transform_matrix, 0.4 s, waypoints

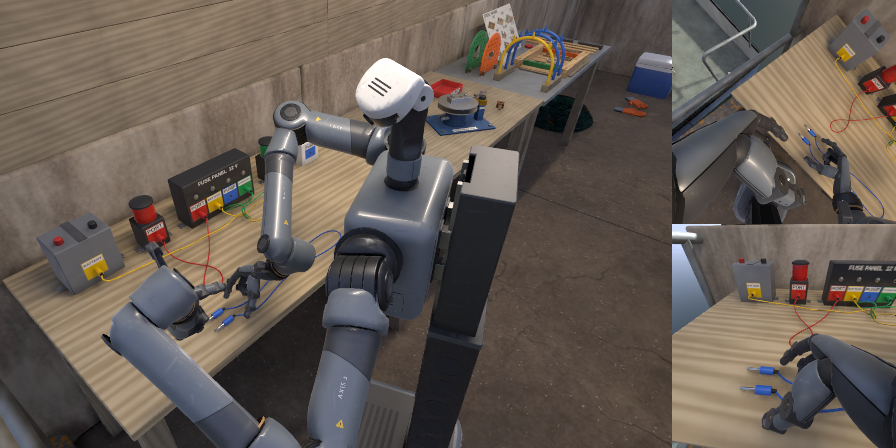R 411 99 51, 24 51 -82, 85 -52 -8, 49, tips 17 2 124, 28 91 125, 6 44 75, -13 40 67. L 363 265 241, -12 -84 -52, -57 -37 73, 48, tips 17 -2 124, 28 -90 125, 6 -44 75, -13 -40 66. Base. Camera -74 740 898, 26 -74 -61, -94 -33 0
right matrix: 0.471 0.849 0.241 0.411 0.680 -0.523 0.514 0.099 0.562 -0.078 -0.824 0.051; gripper: 0.049; thumb: 0.017 0.002 0.124; index: 0.028 0.091 0.125; middle: 0.006 0.044 0.075; ring: -0.013 0.040 0.067
left matrix: 0.815 -0.568 -0.120 0.363 -0.384 -0.373 -0.844 0.265 0.435 0.734 -0.522 0.241; gripper: 0.048; thumb: 0.017 -0.002 0.124; index: 0.028 -0.090 0.125; middle: 0.006 -0.044 0.075; ring: -0.013 -0.040 0.066
base: 0.000 0.000 0.000

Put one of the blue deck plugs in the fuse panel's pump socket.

right matrix: 0.500 0.843 0.200 0.406 0.754 -0.537 0.380 0.133 0.427 -0.039 -0.903 0.031; gripper: 0.048; thumb: 0.017 0.003 0.124; index: 0.027 0.091 0.125
left matrix: 0.823 -0.558 -0.111 0.363 -0.375 -0.385 -0.844 0.265 0.428 0.736 -0.525 0.241; thumb: 0.017 -0.003 0.124; index: 0.027 -0.091 0.125
